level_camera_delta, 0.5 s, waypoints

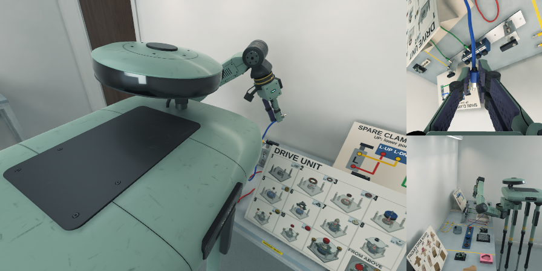R 283 342 662, 47 88 -3, -19 13 97, 14. Base. Camera 681, 1 55 84, 100 -2 0

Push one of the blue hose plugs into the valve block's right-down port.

R611644445480492542494
